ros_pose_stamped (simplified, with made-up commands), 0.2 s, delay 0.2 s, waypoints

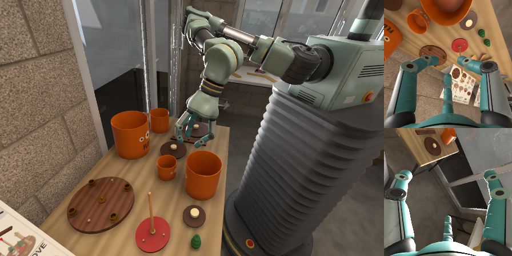R 418 -115 1102, 28 77 -57, 95 -13 29, 142, tips 0 -82 147, 71 41 147, -71 41 147. L 17 592 1032, -1 32 -95, -76 -62 -20, 43, tips 0 30 147, 25 -15 146, -25 -15 146. Base. Camera -377 776 1366, 74 -36 -56, -39 -92 7
right_pose: {position: {x: 0.4176, y: -0.1154, z: 1.1015}, orientation: {x: -0.623, y: -0.630, z: -0.421, w: 0.193}}
right_gripper: {position: 0.1421}
right_thumb: {thumb_x: 0.0000, thumb_y: -0.0818, thumb_z: 0.1467}
right_index: {index_x: 0.0707, index_y: 0.0408, index_z: 0.1467}
right_middle: {middle_x: -0.0707, middle_y: 0.0408, middle_z: 0.1467}
left_pose: {position: {x: 0.0172, y: 0.5918, z: 1.0321}, orientation: {x: -0.896, y: 0.412, z: 0.074, w: 0.147}}
left_gripper: {position: 0.0425}
left_thumb: {thumb_x: 0.0000, thumb_y: 0.0296, thumb_z: 0.1465}
left_index: {index_x: 0.0251, index_y: -0.0146, index_z: 0.1463}
left_middle: {middle_x: -0.0251, middle_y: -0.0147, middle_z: 0.1464}
base: {forward: 0.0000, left: 0.0000, turn_left: 0.000}

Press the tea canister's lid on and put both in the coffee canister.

right_pose: {position: {x: 0.4164, y: -0.1156, z: 1.1020}, orientation: {x: -0.623, y: -0.630, z: -0.422, w: 0.193}}
left_pose: {position: {x: -0.0078, y: 0.5905, z: 0.9908}, orientation: {x: -0.851, y: 0.503, z: 0.090, w: 0.119}}
left_gripper: {position: 0.0427}
left_thumb: {thumb_x: 0.0000, thumb_y: 0.0293, thumb_z: 0.1467}
left_index: {index_x: 0.0254, index_y: -0.0149, index_z: 0.1464}
left_middle: {middle_x: -0.0254, middle_y: -0.0150, middle_z: 0.1465}
base: {forward: 0.0003, left: 0.0000, turn_left: -0.001}
